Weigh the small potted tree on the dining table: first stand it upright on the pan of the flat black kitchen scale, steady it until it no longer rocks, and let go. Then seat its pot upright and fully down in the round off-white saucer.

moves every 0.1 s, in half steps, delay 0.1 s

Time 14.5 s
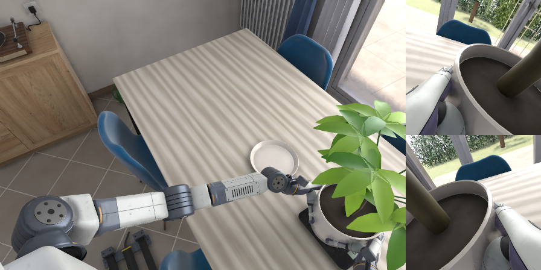C553 R604718316475556579596503528096t509466608i515631605m501627611r487621613l472617592e544649219 L594719334554554436425497434096t511534609i516366603m502370610r487377611l472382592e469683326

R466500538e491506526 L513500460
R468502538e491502526
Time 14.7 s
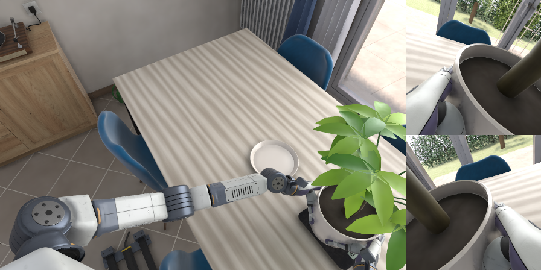C553 R604719315476556579596502528096t510466608i515631605m502627612r487621613l472617592e544650219 L594719333554554436425497434096t512534609i516366603m502370610r487377611l472382592e470683326

Re493500525
hold
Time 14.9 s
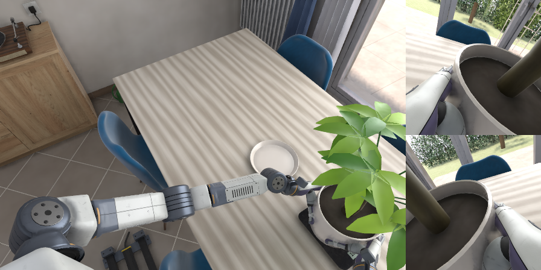C553 R604719315475556579596502528096t510466608i515631605m502627612r487621613l472617592e544651219 L594719333554554436425497434096t513534608i516366603m502370610r487377611l472382592e470683325

R466500538
hold
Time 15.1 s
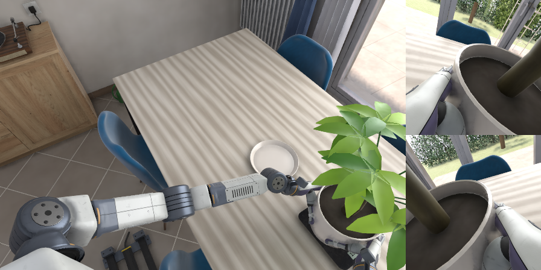C553 R604719315475556579596502528096t511466608i515631605m502627612r487621613l472617592e544651219 L594719333554554436425497434096t513534608i516366603m502371610r487377611l472382592e470683326

hold
R476500522t502502502i503496504m501498501 L505498475t501498501i502503503m501502501l500499499
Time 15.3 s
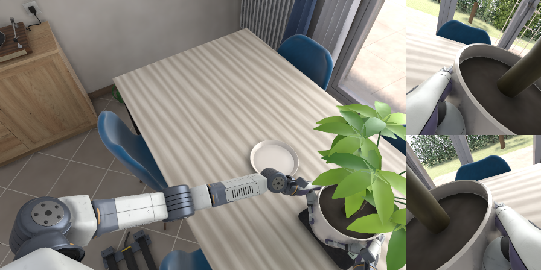C553 R604719315476556579596502528096t511466608i515631605m502627612r487621613l472617592e544651219 L594719333554554436425498434096t513534608i516366603m502371610r487377611l472382592e470683326

R487500504t501500500i500500501m500500501 L494498494t499500500i499500500m499500500l500499500
R499500484t500497497i500500499m500502498r500502498l500502498 L483498514t500502498i500501500m500498498r500498498l500498498
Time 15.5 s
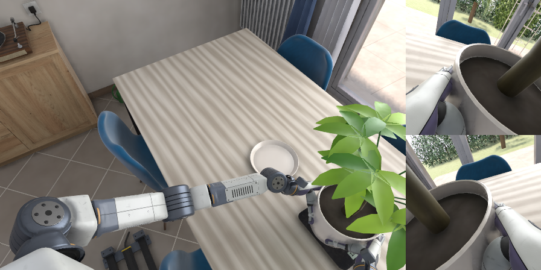C553 R604719315475556579596502529096t511466609i515632605m502627611r487621613l472617592e544651219 L593719334554555436424498435096t513534608i516366603m502370610r487377611l472382592e470683326

R510500465i500499500r500503498 L476498535i500501500
R523498448m500502498 L470498552
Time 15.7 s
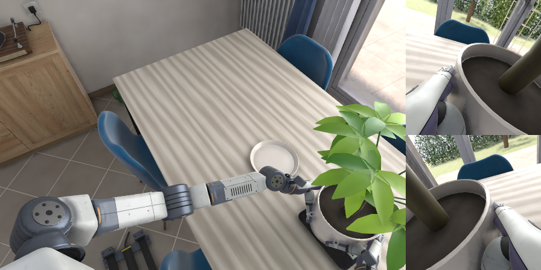C553 R604719313473557578595502532096t511464607i515632605m501628611r487622612l472618591e544650219 L592719335552556435423498437096t513535607i516367603m502369609r487376610l471381590e469683327

R528498449t501499499i502499501m501502498r500508493l498506493 L472500551t501501499i502501502m501500499r500493494l498494493
R521500466t503500500i504499502m502501499 L481500533i504502503r500494495
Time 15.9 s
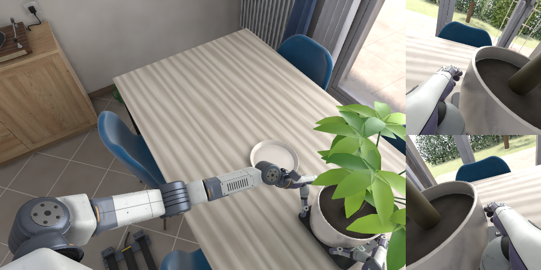C553 R606719308474558577595501532096t511463606i515632605m501630609r487624611l471619590e545650217 L588719340552557436422499437096t513536606i516367603m502369608r487374609l471380590e468683329

Ri504499502m502501499l498505494 L494500513t502500500i504503503m501501500
Rt503501500i503499501 Lm501500500
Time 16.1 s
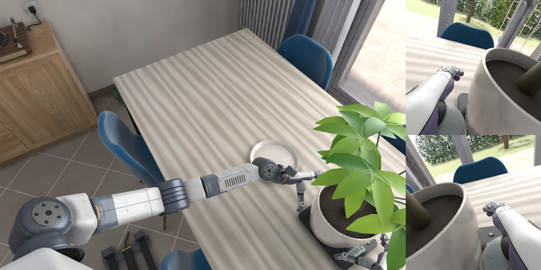C553 R608719305473558577595501532096t513463606i518631606m503630609r487630605l470624585e546649215 L587719343551557436422499437096t514537606i519368605m503369608r487369605l469375584e466684331

hold
Ri501499500 Li501501501
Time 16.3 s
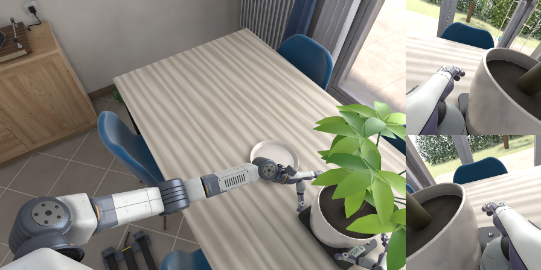C553 R608719305473558577595501532096t515463606i520630607m503631608r487630605l469625583e546649215 L587719343551557436422499437096t515536606i520370606m503369608r487369604l469375583e466684331

hold
Ri501500500
hold
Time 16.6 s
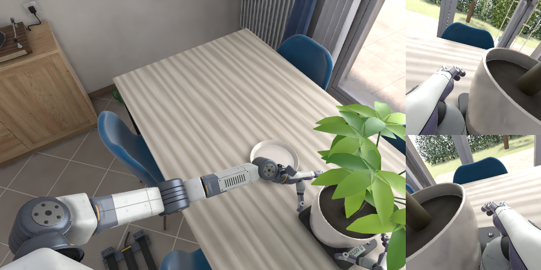C553 R608719305473558577595501532096t515464606i520630607m503631608r487630605l469625583e546649215 L587719343551557436422499437096t515536606i521370607m504369608r487369604l469375583e466684331

hold
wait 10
R493514523 L519514475
